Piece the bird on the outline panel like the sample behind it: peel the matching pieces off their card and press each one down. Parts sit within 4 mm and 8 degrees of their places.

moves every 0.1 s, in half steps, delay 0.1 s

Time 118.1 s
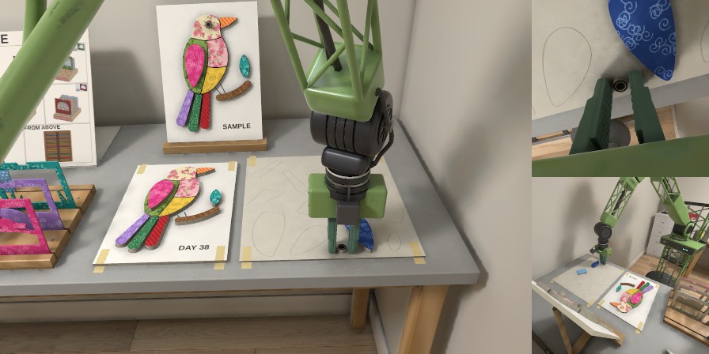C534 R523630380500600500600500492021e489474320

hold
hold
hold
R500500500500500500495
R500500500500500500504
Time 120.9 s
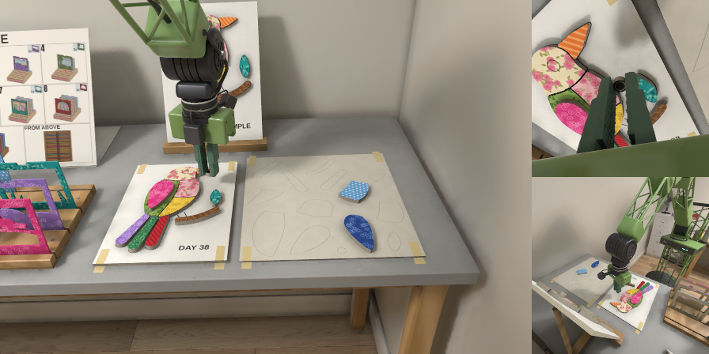C534 R462622430500600500594500466013e447483342

R439506550500510500500
R458512535500508500500
R475510520501506502500
R489506509501504502500
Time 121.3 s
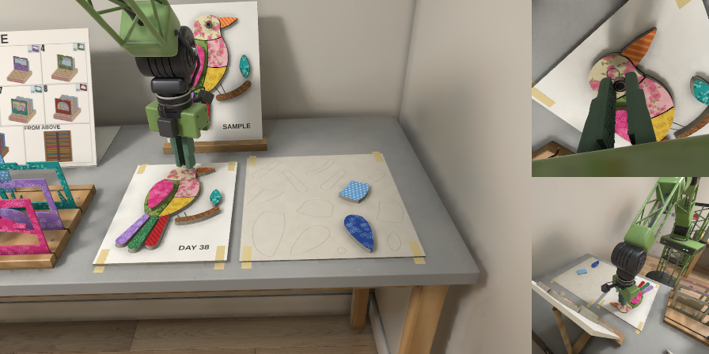C534 R451624439500600500591500459013e439490348

R498502504
hold
hold
R500504500
R500508500
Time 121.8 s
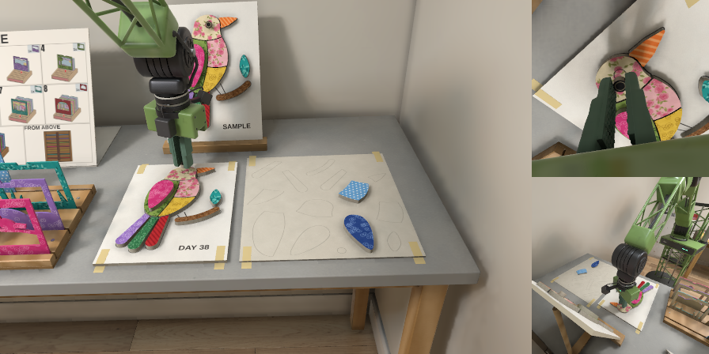C534 R450624440500600500591500458013e438491349

R500512500
R500514500
R500512500
R500508500
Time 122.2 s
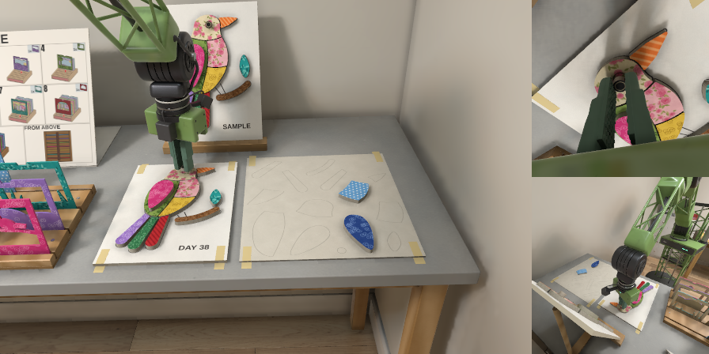C534 R450627440500600500591500458013e438492350

hold
R500500500500500500510
R500500500500500500506
hold
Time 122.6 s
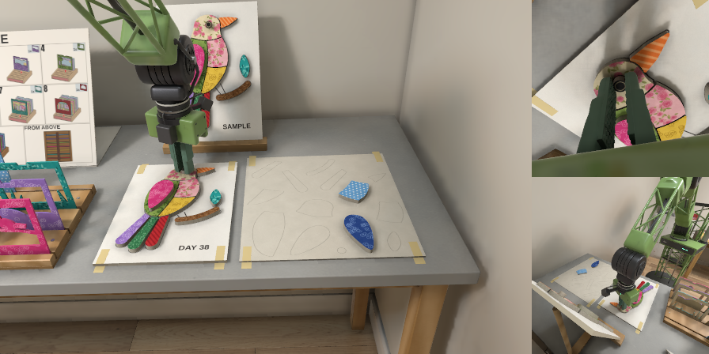C534 R450628440500600500591500458015e438493350

hold
hold
hold
R500492500
R500484500
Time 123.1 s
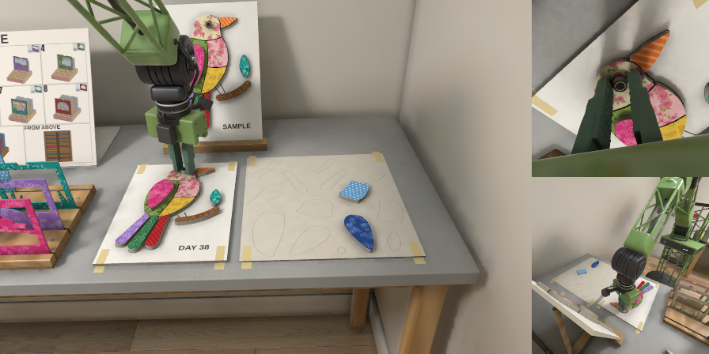C534 R450628440500600500591500458019e438493350

hold
R500496500
R500502500500500500481
hold
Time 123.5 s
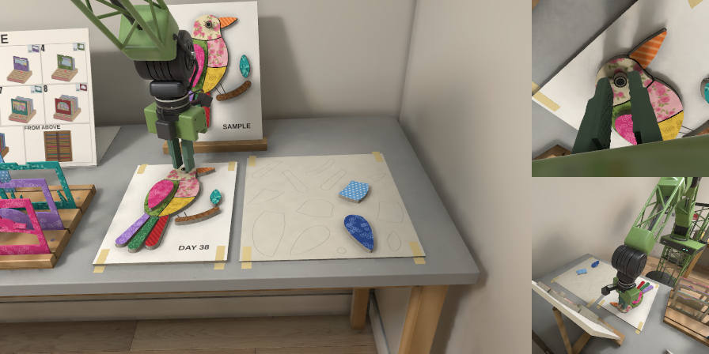C534 R450626440500600500591500458019e438492349

hold
hold
hold
R500506500
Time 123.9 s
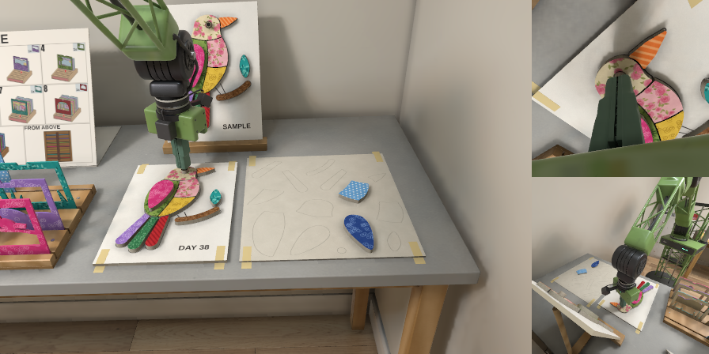C534 R450626440500600500591500458000e438492349

R500510500
R500514500
R500512500
hold
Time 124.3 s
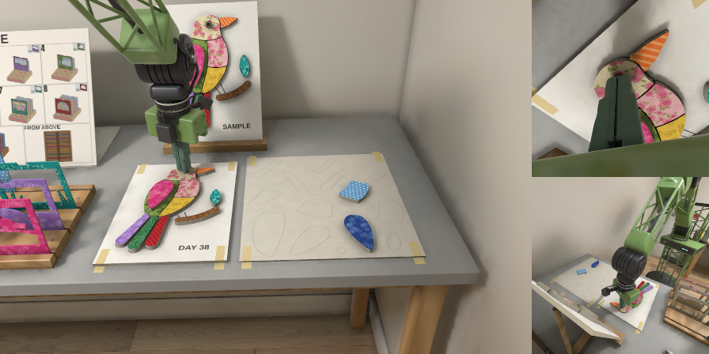C534 R450627440500600500591500458000e438493350

hold
R500502500
R501494497
R498484489
R495476477
R491472459
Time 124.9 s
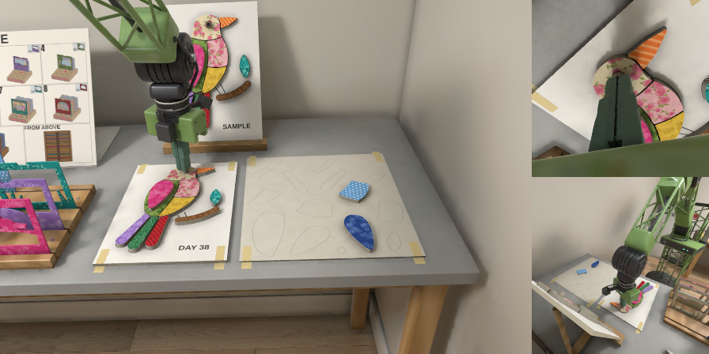C534 R450625438500600500591500458000e438489348

R486468443500500500522
R482458426
R482454417500500500540
R480450411499500498532
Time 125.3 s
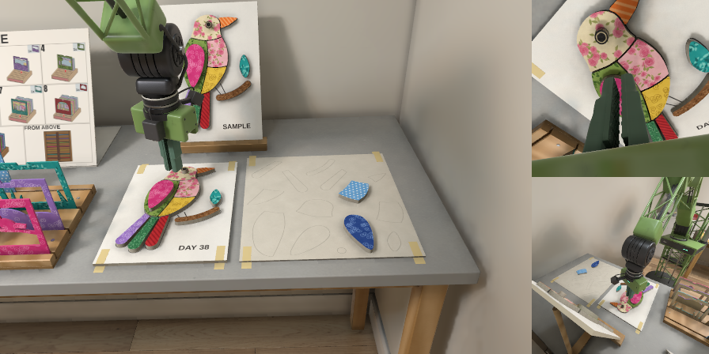C534 R446617425500600501591500458019e436474338

R477448410497500499540
R479448412
R480448411498500501534
R479448412
